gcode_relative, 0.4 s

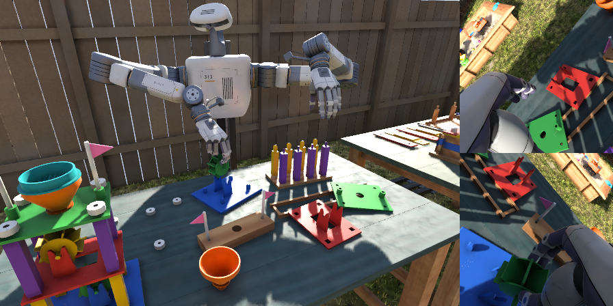R 496 -17 156, 0 0 -100, 79 61 0, 36, tips 15 20 124, 24 71 125, 6 71 125, -10 42 56, -22 42 51. L 480 320 301, 0 0 -100, -100 0 0, 96, tips 15 12 123, 21 -106 124, 4 -106 125, -13 -107 122, -28 -104 102. Base. Camera 1325 -9 529, -92 3 -40, 5 100 -4

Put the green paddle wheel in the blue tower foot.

T1 G91 G1 X-1.6 Y5.6 Z-9.5 A-0.4 B0.0 C1.7 S21.7
